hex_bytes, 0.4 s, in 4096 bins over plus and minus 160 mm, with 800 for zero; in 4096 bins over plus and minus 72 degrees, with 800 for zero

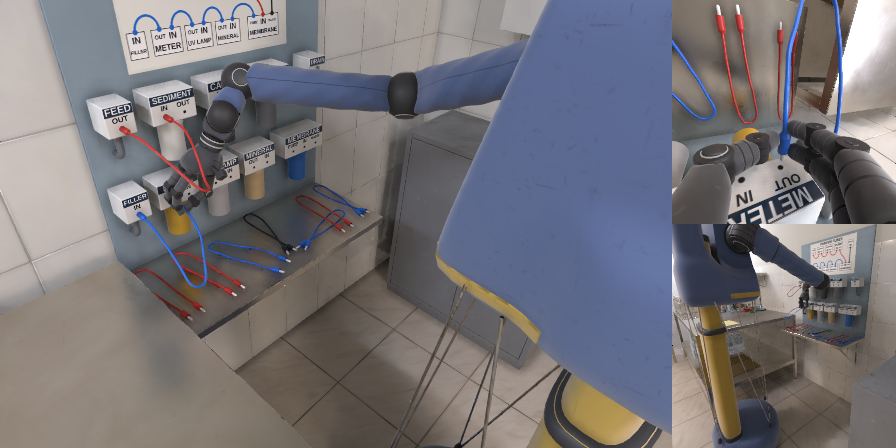R -372 655 997, -45 88 -17, -59 -43 -69, 7, tips 0 -16 177, 15 12 178, -15 15 178. Base. Camera 1644, 3 57 82, 100 -4 0

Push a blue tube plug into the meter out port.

7807E68298007F47FBFFF800800800800800800800800800800800800
